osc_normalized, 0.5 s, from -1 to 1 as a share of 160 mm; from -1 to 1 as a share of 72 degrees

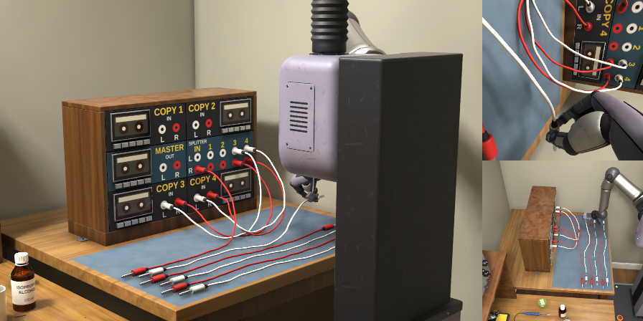R 410 -373 878, 7 -66 -74, 100 9 2, 2, tips 13 29 105, 13 50 106, 6 37 55, -8 34 48. Base. Camera -802 1023 1334, 71 -68 -19, -69 -72 0

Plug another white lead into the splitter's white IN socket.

[0.267, 0.397, 0.402, 0.089, -0.092, 0.427, 1.00, 0.008, 0.081, -0.048, 0.017, -0.073, -0.051, 0.000, 0.007, -0.004, 0.000, 0.000, 0.000, 0.000, 0.000, 0.000]
